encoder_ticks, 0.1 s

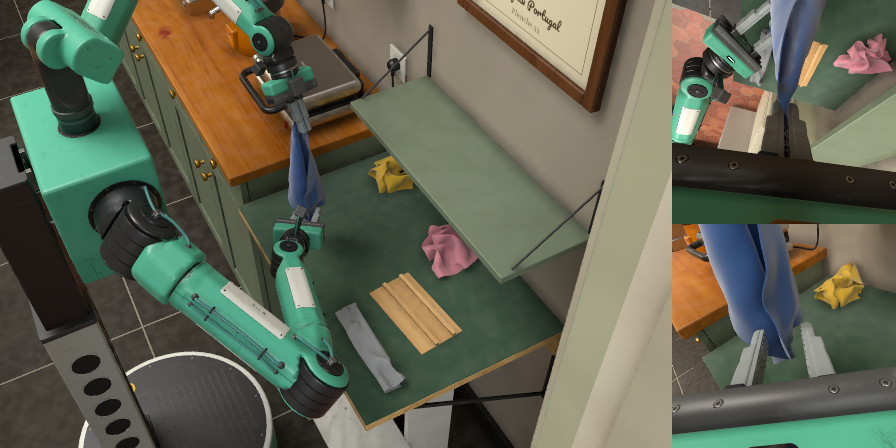R joints 47 53 -89 127 151 24 -96, 477 -51 208, 59 77 -25, 79 -61 -2, 34. L joints 136 22 -129 113 138 -36 159, 505 -9 430, 7 -46 -88, 99 17 -1, 2. Torso joints 755. Base. Camera 25 -1251 1504, 28 63 -72, 89 -45 -5
2584,2657,1036,3492,3769,2323,956,34,3595,2303,585,3337,3615,1643,3858,2,755,0,0,2048

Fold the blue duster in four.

2582,2656,1037,3490,3766,2321,958,17,3596,2303,584,3337,3615,1643,3859,0,755,0,0,2048
